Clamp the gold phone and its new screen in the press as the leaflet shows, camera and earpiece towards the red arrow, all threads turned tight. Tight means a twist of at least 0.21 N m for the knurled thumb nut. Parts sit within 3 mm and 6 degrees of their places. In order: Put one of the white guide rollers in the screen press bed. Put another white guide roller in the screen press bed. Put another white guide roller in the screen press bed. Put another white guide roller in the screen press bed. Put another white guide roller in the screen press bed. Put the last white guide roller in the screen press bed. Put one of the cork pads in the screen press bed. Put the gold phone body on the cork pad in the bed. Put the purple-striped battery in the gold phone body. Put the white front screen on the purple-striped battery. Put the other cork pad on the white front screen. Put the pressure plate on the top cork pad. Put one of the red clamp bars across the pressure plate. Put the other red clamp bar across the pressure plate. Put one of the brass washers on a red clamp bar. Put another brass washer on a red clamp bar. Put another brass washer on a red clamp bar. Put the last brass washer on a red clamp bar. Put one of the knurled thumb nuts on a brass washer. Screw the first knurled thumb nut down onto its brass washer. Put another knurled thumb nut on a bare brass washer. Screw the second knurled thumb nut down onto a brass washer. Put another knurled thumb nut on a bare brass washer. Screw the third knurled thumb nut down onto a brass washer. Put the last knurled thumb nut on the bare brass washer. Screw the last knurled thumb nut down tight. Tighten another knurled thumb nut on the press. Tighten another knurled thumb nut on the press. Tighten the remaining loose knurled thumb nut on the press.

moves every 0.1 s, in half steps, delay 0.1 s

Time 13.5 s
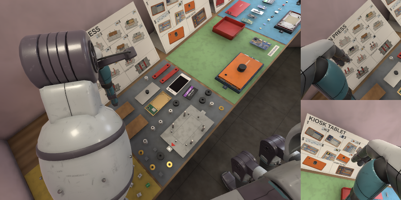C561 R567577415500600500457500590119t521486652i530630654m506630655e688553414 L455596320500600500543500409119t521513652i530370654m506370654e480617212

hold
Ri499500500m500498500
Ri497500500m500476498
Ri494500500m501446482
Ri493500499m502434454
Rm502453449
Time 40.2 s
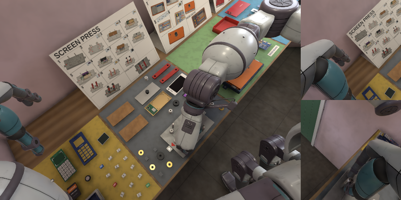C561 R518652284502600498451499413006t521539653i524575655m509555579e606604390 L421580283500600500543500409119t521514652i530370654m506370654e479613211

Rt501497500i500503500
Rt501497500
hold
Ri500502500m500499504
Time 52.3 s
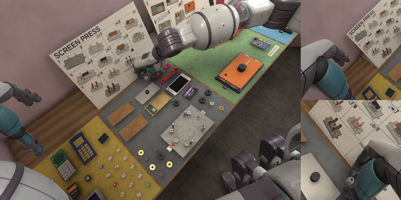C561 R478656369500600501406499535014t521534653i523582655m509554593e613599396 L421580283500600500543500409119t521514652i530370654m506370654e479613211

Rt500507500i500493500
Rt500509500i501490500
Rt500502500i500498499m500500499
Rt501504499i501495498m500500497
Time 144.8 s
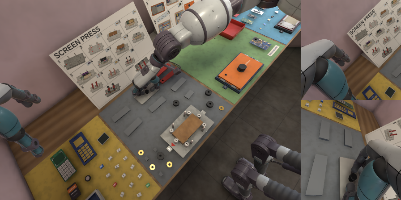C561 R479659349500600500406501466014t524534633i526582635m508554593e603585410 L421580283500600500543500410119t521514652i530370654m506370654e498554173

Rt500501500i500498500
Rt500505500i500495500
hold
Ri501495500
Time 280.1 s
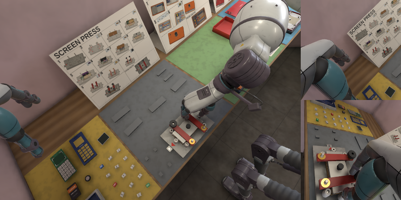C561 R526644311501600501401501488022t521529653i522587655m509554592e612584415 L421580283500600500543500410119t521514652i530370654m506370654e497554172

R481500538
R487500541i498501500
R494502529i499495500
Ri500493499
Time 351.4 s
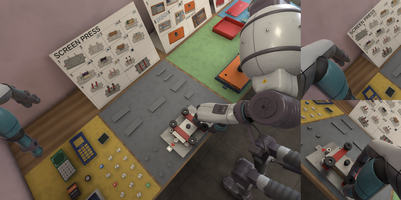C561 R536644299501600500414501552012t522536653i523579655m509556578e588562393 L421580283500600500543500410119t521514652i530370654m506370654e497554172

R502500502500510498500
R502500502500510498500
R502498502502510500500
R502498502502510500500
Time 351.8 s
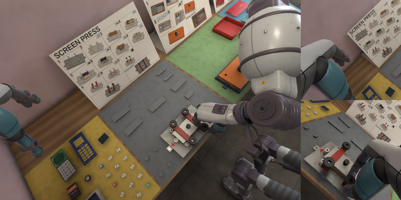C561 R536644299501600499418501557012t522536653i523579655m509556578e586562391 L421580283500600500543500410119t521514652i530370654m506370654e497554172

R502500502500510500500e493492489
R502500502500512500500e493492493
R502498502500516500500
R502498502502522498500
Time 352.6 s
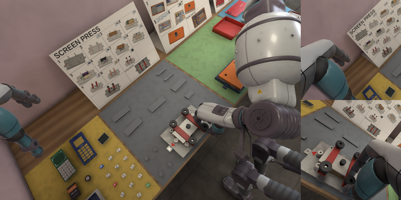C561 R536644298501600499432501573012t522536653i523579655m509556578e581562387 L421580283500600500543500410119t521514652i530370654m506370654e497554172

R502500502
Rt504528490
hold
hold
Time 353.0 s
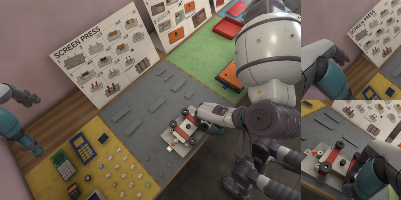C561 R535644298500600499431501572011t526536653i523578655m509556578e582563387 L421580283500600500543500410119t521514652i530370654m506370654e498554172

R500500500500500500500
hold
hold
hold
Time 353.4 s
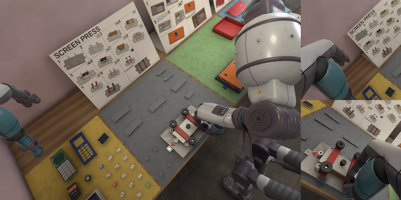C561 R535644298500600499430501572011t525536653i523578655m509556578e582563387 L421580283500600500543500410119t521514652i530370654m506370654e498554172

R500500500500500500500t503528491
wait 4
Rt501516495i502484495
Rt500501500i500498500
Rt500499500i500501500
hold
Rt501500500
Rt501500500i500501500
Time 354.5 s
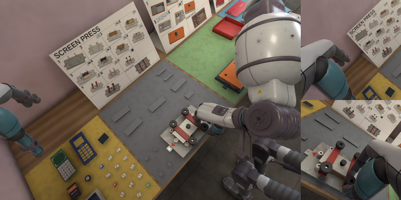C561 R535644298500600499430501572015t524534653i523581655m509556578e582563387 L421580283500600500543500410119t521514652i530370654m506370654e498554172

Rt500496500i499504500
Rt499493499i499508499m500499506
Rt498494500m500498509
Rt498497500i500503500m499499511
Rm499500508
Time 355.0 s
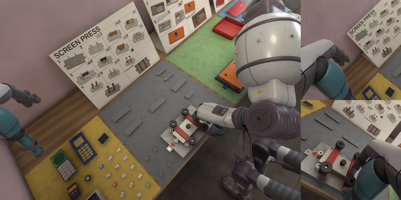C561 R535644298500600499430501572023t523528653i522588654m509554585e581563387 L421580283500600500543500410119t521514652i530370654m506370654e498554172

Rt499501500m500501505
R500500500500496500500
R502498502500488500500m500500502
R502498504500474500500
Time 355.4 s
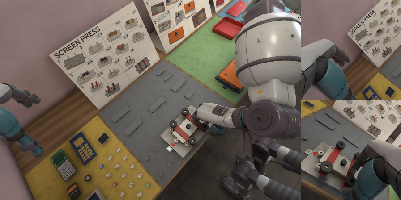C561 R535644298500600499429501570023t522528653i523588655m509555592e582563387 L421580283500600500543500410119t521514652i530370654m506370654e498554172

R502498502500456500500
R502500502500442500500e550496550
R502500500498430500500
R500498500498426500500e569504561
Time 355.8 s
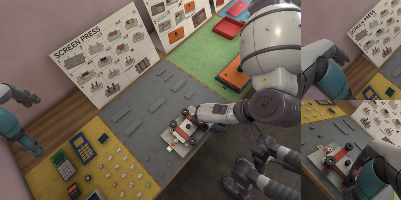C561 R536644299501600500410501543023t522528653i523588655m509554593e588562394 L421580283500600500543500410119t521514652i530370654m506370654e498554172

R500498502498424500500
R500498502498422500500e573508556
R500498502496422500500
R500496502496428500500e559502539
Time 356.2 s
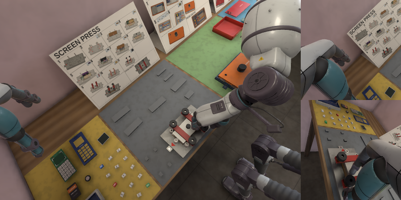C561 R536644299502600502402502482023t522528653i523588655m509554593e605563407 L421580283500600500543500410119t521514652i530370654m506370654e497554172

R500498502496436500500
R500498500496448500500
R498500500496464500500e517496507
R498500500498480500500
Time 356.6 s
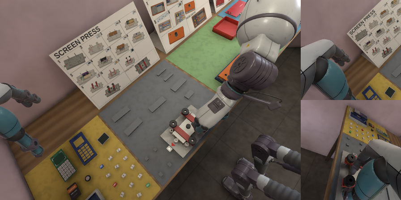C561 R536643299501600502414501448023t522528653i523588655m509554593e611563411 L421580283500600500543500410119t521514652i530370654m506370654e497554172

R500500500498492498500
hold
hold
hold
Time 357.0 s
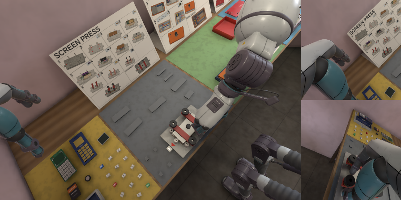C561 R536644299501600501418502443023t522528653i523588655m509554593e612561411 L421580283500600500543500410119t521514652i530370654m506370654e498554172

R500500498
R500502498500500502500t500502500i500498500
Rt500505500i500495500
Rt500508500i501492500
Rt500510500i501490500
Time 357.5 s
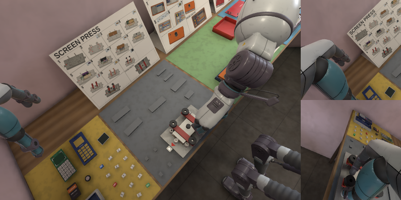C561 R536644299500600501418501443016t522533653i523583655m509554593e612562411 L421580283500600500543500410119t521514652i530370654m506370654e498553172

Rt499504500i500495500
Rt500505498i501493498m500500499
Rt502516495i503482494m500500496
Rt503527490i505473489
R500500500m500500496
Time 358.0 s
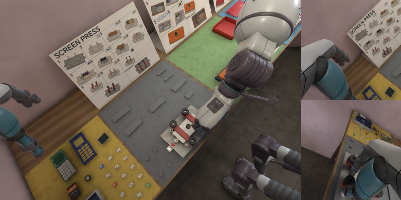C561 R536644299500600501418501443011t522536653i523580655m509554591e612562411 L421580283500600500543500410119t521514652i530370654m506370654e498553172

Rt502528491i504472490m500500496
Rm500500496
Rm500500496
hold
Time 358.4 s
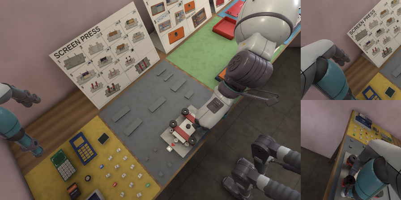C561 R536644299500600501417501444010t522537653i523579654m509554586e612562411 L421580283500600500543500410119t521514652i530370654m506370654e498553172

R500500500500502500500i505472490m500500496
R500500500500516500500
R500500500500530500500m500500496
R500500500500532500500
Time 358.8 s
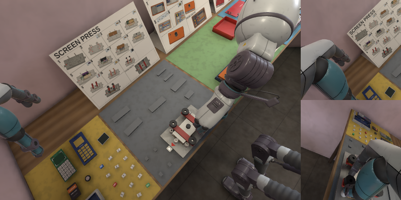C561 R536644299500600501415501447010t521537653i523579655m509554582e611563411 L421580283500600500543500410119t521514652i530370654m506370654e498553172

R500500502500528500500t505528491m500501498
R500500502500524500500
R500500502502524500500e485492489
R500500502502524500500t509528491
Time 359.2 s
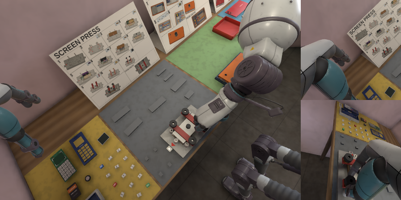C561 R536644298501600500406500466010t517537652i525579655m509555579e609565410 L421580283500600500543500410119t521514652i530370654m506370654e498553172

R500500502502524500500
R498498504502524500500
R500500504500524500500t512528491i503474490
R500500504500520500500
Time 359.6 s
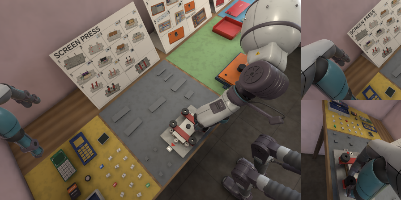C561 R536644298501600500402501482010t515537652i525578655m509555579e606564408 L421580283500600500543500410119t521514652i530370654m506370654e498554172

R500500504502514500500t514528491
R500500504502510500500
R500500500500500500500t515528490
hold
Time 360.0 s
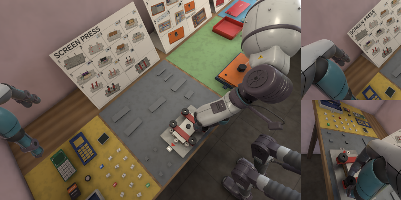C561 R536644298500600500400500492010t515537652i525578655m509555579e603565407 L421580283500600500543500410119t521514652i530370654m506370654e497554173

R500500502t517529491
hold
hold
Rt515525492i502478492
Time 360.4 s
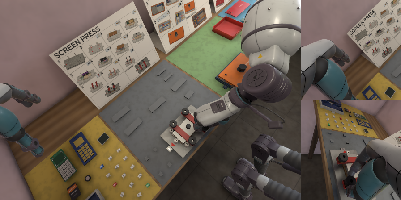C561 R536644298500600499401500490010t516536652i525578654m509555579e604565407 L421580283500600500543500410119t521514652i530370654m506370654e497554173

Rt506511498i500491498
Rt500499500i500501500
hold
Rt501499500
Ri500500499
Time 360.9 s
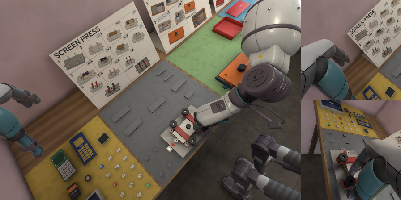C561 R536644298500600499400500490013t514534652i525580655m509555579e604565407 L421580283500600500543500410119t521514652i530370654m506370654e497554172

Rt501498500i499502500
Rt503495500i499505500m500499503
Rt505495500i498506500m500500507
Rt505498500i498504500m500498509
Rt503499500m500499509
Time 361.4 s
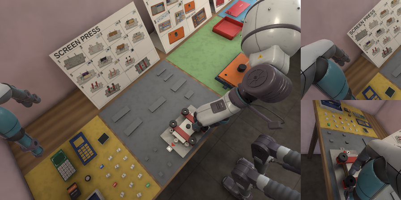C561 R536644298500600499400500491020t518530653i524586654m509555584e604565407 L421580283500600500543500410119t521514652i530370654m506370654e497554173

R500486500500496500500m500500507
R500472500500490500500t501499501m500500503
R494470500500472500500m500501502
R490480501500450500500e536484519
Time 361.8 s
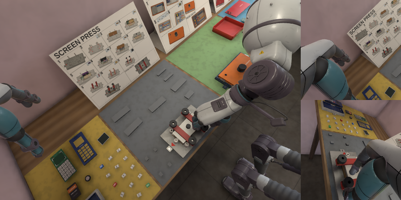C561 R536640298500600500401500485021t521529653i523587655m509554591e605563408 L421580283500600500543500410119t521514652i530370654m506370654e497554172

R480488506498438500500e537472515
R470492506498436500500e525474508
R462494507498440500500
R454496508498442500500
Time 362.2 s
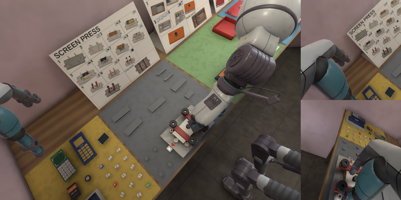C561 R530638299500600501420501441022t521529653i523587655m509554592e611558410 L421580283500600500543500410119t521514652i530370654m506370654e497554173

R448500508498444500500m500500501e478560504
R447502510498444500500e466588501
R445504510498442498500
R443502511498440500500
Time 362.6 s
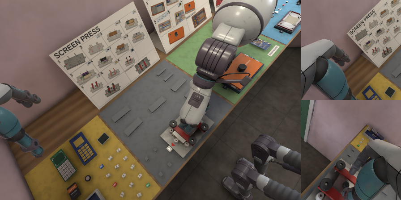C561 R521638301500600500446500416022t521529654i523587655m509554593e607569410 L421580283500600500543500410119t521514652i530370654m506370654e497554173

R444504508498436500500
R448504506500434500500e434564455
R458502505500442500500e438538453
R468500503502458500500
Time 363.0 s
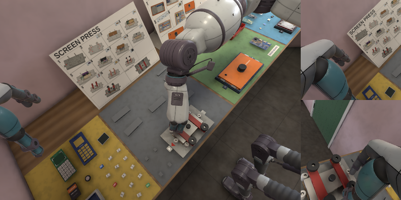C561 R510638303500600499489499401022t521529654i523587655m509554593e595586404 L421580283500600500543500410119t521514652i530370654m506370654e498554172

R484502501502478500500
R494500500
hold
hold
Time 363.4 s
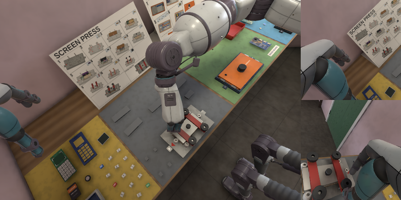C561 R507638303501600499503499400022t521529654i523587655m509554593e589589399 L421580283500600500543500410119t521514652i530370654m506370654e497554173

R500510500504498502500
R498522498506498502500
R498526498
R500522500502500502500
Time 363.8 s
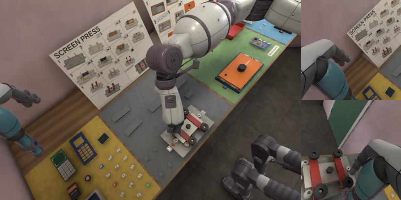C561 R507641303500600502504502400022t521529654i523587655m509554593e588589398 L421580283500600500543500410119t521514652i530370654m506370654e497554173

R500514500
hold
hold
R500500500t501503500i500499500
Rt500506500i500496500
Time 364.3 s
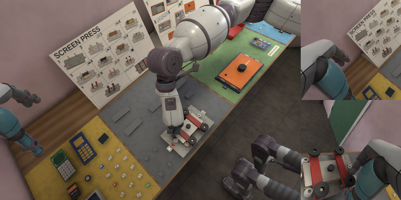C561 R506643303499600502504502400022t521529654i523587655m509554593e588591398 L421580283500600500543500410119t521514652i530370654m506370654e497554173

Rt500509500i500492500
Rt500511500i501490500
Rt500505499i501493500
Rt501509497i501491497m500500498
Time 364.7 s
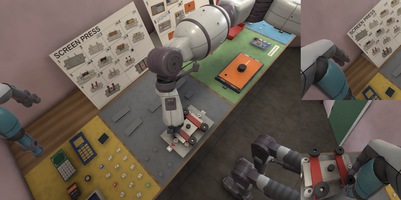C561 R507643303499600502504502400012t521536654i523582655m509554593e588591398 L421580283500600500543500410119t521514652i530370654m506370654e497554173

Rt502520493i503481493m500499496
Rt503529489i505472489
Rt503528490i505473490m500500496
Rt503528490i505472490m500500496
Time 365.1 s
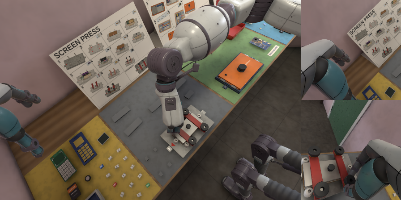C561 R506644303499600502504502400010t521537653i524580654m509554589e588591398 L421580283500600500543500410119t521514652i530370654m506370654e497554173

Rm500500496
Rm500500496
hold
R500498500500502500500m500500496
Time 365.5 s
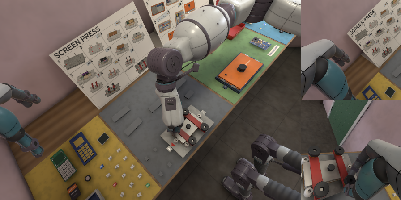C561 R506644303499600502504502400010t521537653i524580655m509554584e588591398 L421580283500600500543500410119t521514652i530370654m506370654e497554173

R500498500500516500500e511486509
R500498500500530500500m500500497
R500498500500538500500t505528490m500501498
R500500500500540500500e524472520
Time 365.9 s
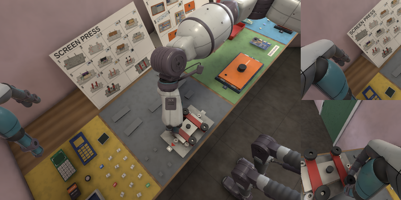C561 R506644303500600502486502401010t520537653i524580655m509554580e591588401 L421580283500600500543500410119t521514652i530370654m506370654e497554172

R500498500500534500500m500502498
R500498500500528500500
R500498500500524500500
R500498500500524502500
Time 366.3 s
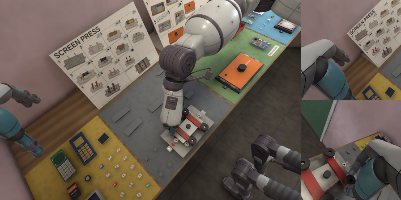C561 R506644303501600502466503406011t520537653i524580654m509556578e594584403 L421580283500600500543500410119t521514652i530370654m506370654e497554173

R500500500500524502500e513472507
R500498502500524500500
R500498502500524500500
R500500500500524500500
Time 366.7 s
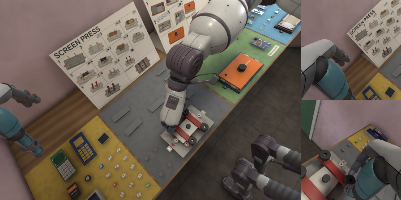C561 R506644303501600502450502413011t520537653i524580655m509556578e596579404 L421580283500600500543500410119t521514652i530370654m506370654e497554173

R500498500500524500500t506528490i503473490e508460499
R500498500502524500500
R500500502502522500500
R500500502500522500500
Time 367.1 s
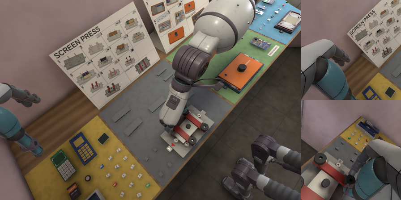C561 R506644303502600502436503423011t522537653i523580654m509556578e598571404 L421580283500600500543500410119t521514652i530370654m506370654e497554173

R500498502500524500500
R500498502500524500500
R500500500502524502500
R500500502502524500500e499466490
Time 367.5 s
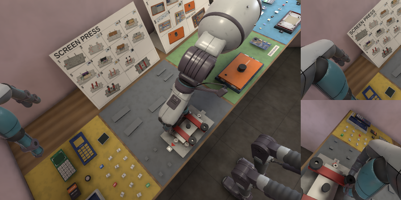C561 R506644303502600501424502435011t522537653i523580654m509556578e599566404 L421580283500600500543500410119t521514652i530370654m506370654e497554172

R500498502500524500500
R500498502500524500500
R500500502502524500500
R500500502502524500500
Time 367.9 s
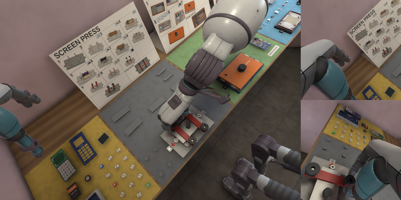C561 R506644303502600501414502449011t522537653i523580654m509556578e599561402 L421580283500600500543500410119t521514652i530370654m506370654e498554172

R500498502502524500500
R500498502500524500500e495486490
R500500502500524500500
R500500502502524500500
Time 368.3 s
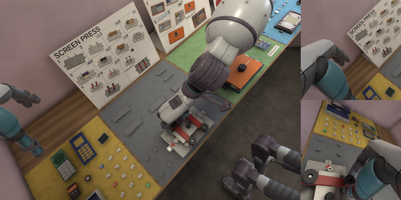C561 R506644303502600501406503465011t523537653i523580654m509556578e598558401 L421580283500600500543500410119t521514652i530370654m506370654e497554172

R500498502502524500500
R500498502502524500500
R500500502502524500500
R500500502500524500500e491488489
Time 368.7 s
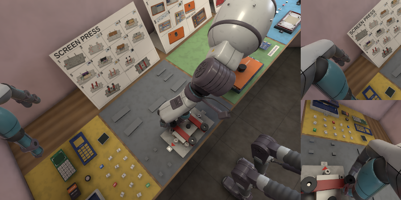C561 R506644303503600501402503482011t523537653i523580654m509556578e596557399 L421580283500600500543500410119t521514652i530370654m506370654e497554173

R500498502500524500500
R500498502502524500500
R500500502502524500500
R500500502502524498500
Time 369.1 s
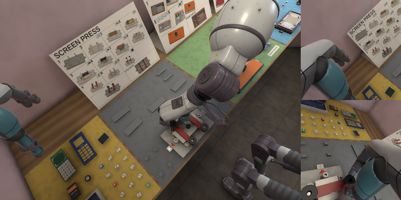C561 R506644303502600500400502502011t523537653i523580654m509556578e593556396 L421580283500600500543500410119t521514652i530370654m506370654e497554173

R500498502502524498500
R500498502502524500500
R500500502500524500500e486486481
R500500502500524500500
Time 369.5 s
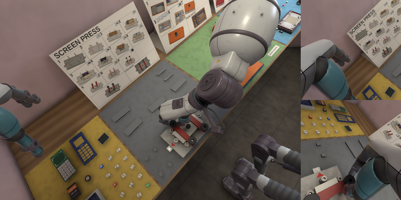C561 R507644303503600500401502517011t523537653i523580654m509556578e591555394 L421580283500600500543500410119t521514652i530370654m506370654e497554173

R500498502502524500500t502528490i505473490
R500500502502524498500
R500500502502524498500
R500498504502524500500
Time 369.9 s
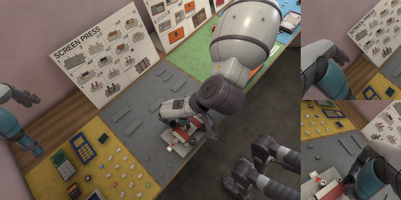C561 R507644303503600499407503536011t522537653i525580654m509556578e587553389 L421580283500600500543500410119t521514652i530370654m506370654e497554173

R500500504502524500500
R500500502500524498500
R500500504500524498500e484492477
R500500504502524500500
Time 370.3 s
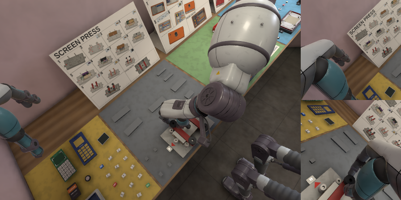C561 R507644303503600499414503551011t521537653i525579654m509556578e584553386 L421580283500600500543500410119t521514652i530370654m506370654e497554173

R500498502502524500500e483516489
R500498504502524498500e482546501
R500500504500524498500e480556500
R500500504500524498500e480558500 Le500500500
